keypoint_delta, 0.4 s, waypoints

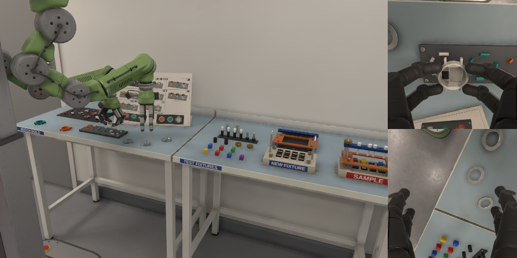R -198 477 1332, 1 100 0, -9 0 100, 126, tips 18 -74 147, 18 74 147, -18 74 147, -18 -74 147. L -405 560 1520, -2 100 0, -92 -2 39, 30, tips 19 25 130, 18 -22 131, -18 -21 130, -18 23 131. Base. Camera 612, 0 36 93, 100 -1 0

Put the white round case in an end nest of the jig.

R500500500 L515522495517500495490499506t500493497i500512494m500512494r500486494 B500500500
